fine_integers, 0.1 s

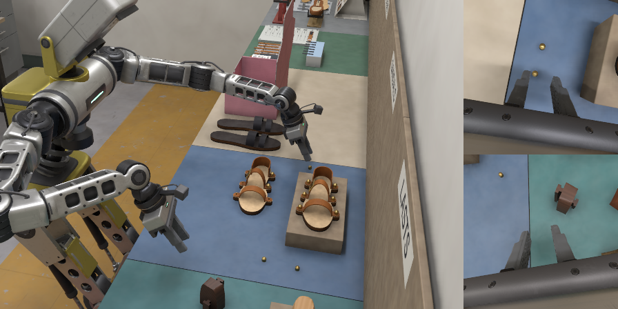R 439 -289 135, 49 9 -87, 17 -98 0, 33. L 680 302 61, 44 0 -90, 0 -100 0, 33. Base. Camera 743 -1198 965, -18 83 -53, 97 22 2
43882,-28853,13517,-29808,-2621,-7932,3290,67992,30247,6086,30588,65,7134,3300,0,0,0

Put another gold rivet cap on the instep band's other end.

43866,-28845,13516,-29807,-2622,-7930,3290,68471,30983,4381,30498,76,7493,3300,3,-1,-3
